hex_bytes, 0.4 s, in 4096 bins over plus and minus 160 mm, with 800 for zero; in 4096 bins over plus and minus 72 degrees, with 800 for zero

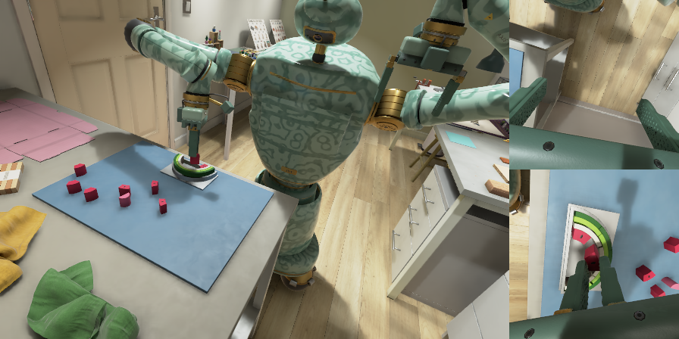R -114 372 615, 0 97 -23, -1 -23 -97, 14. L 355 141 545, 0 100 0, 94 0 -34, 110. Base. Camera 1218, 8 55 83, 99 -15 0

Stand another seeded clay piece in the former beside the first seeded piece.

8017F682A7FF806815E56800800800800800800000800800800
